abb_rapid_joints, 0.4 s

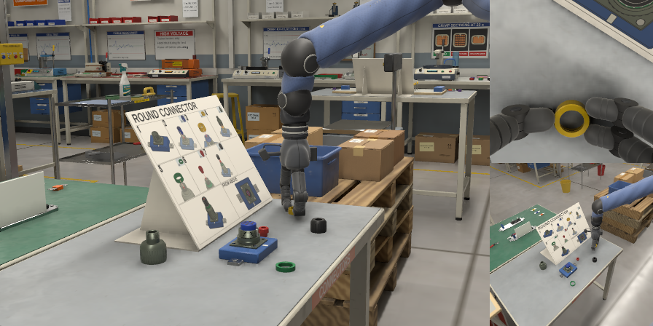R joints 117 38 -129 105 -63 15 -153, 762 -264 852, -1 1 -100, 60 -80 -1, 30, tips 0 -28 158, 15 23 160, -15 24 160. Torso joints 597. Camera 80 1022 1246, 53 -83 -19, -84 -54 -2
MoveAbsJ [116.5,37.6,-129.3,105.0,-63.3,14.8,-153.2], vmax, fine, tool0;
g_MoveTo 29.6;
Set_thumb [0.0,-28.2,158.0];
Set_index [15.2,23.5,159.7];
Set_middle [-15.2,24.3,159.9];
Set_torso [596.7];

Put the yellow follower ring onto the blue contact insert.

MoveAbsJ [117.7,37.1,-128.2,105.6,-64.4,16.0,-152.4], vmax, fine, tool0;
g_MoveTo 25.8;
Set_thumb [0.0,-25.7,158.2];
Set_index [15.2,22.4,159.7];
Set_middle [-15.2,23.2,159.7];
